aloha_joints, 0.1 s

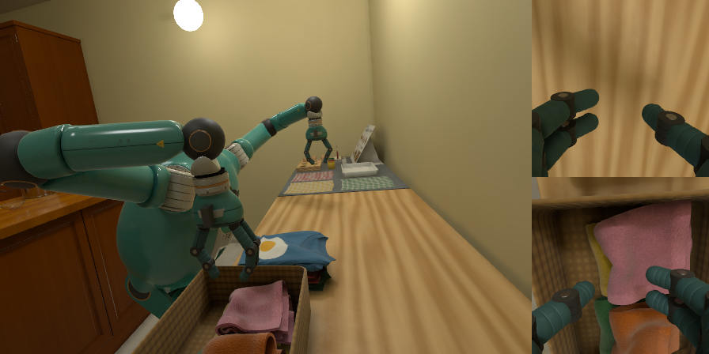R joints 103 138 -67 129 116 -84 18, 312 -449 908, 4 1 -100, 100 0 4, 43, tips 0 -31 145, 12 29 146, -12 29 146. L joints 143 102 -89 111 -67 102 39, 438 359 970, 0 0 -100, 100 -1 0, 36, tips 0 27 145, 12 -26 147, -12 -26 147. Torso joints 321. Base. Camera 512 -887 1156, -24 95 -18, 97 22 -12
[2.497, 1.786, -1.552, 1.931, -1.173, 1.785, 0.686, 0.29, 0.000, 0.027, 0.145, 0.012, -0.026, 0.147, -0.012, -0.026, 0.147, 1.803, 2.412, -1.162, 2.245, 2.030, -1.474, 0.317, 0.34, 0.000, -0.031, 0.145, 0.012, 0.029, 0.146, -0.012, 0.029, 0.146, 0.321, 0.000, 0.000, 0.000]

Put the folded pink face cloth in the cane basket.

[2.498, 1.786, -1.552, 1.930, -1.173, 1.786, 0.686, 0.29, 0.000, 0.027, 0.145, 0.012, -0.026, 0.147, -0.012, -0.027, 0.147, 1.835, 2.352, -1.059, 2.176, 2.075, -1.600, 0.358, 0.33, 0.000, -0.030, 0.145, 0.012, 0.030, 0.146, -0.012, 0.030, 0.146, 0.321, 0.000, 0.000, 0.000]
